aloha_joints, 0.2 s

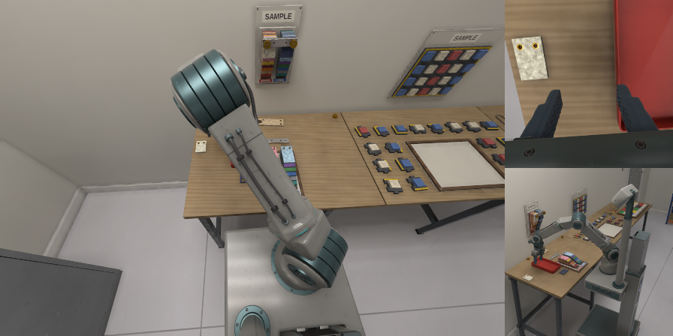R joints -48 39 -31 94 22 48 10, 571 244 122, 10 0 -100, 0 -100 0, 59. Torso joints 496. Base. Head -5 56. Camera -6 144 695, 56 -5 -83, -9 -100 0
[-0.836, 0.680, -0.536, 1.632, 0.382, 0.846, 0.176, 0.53, 0.496, 0.000, 0.000, 0.000, -0.086, 0.978]

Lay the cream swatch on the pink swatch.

[-0.854, 0.781, -0.518, 1.488, 0.407, 0.890, 0.233, 0.53, 0.495, 0.000, 0.000, 0.000, -0.086, 0.978]
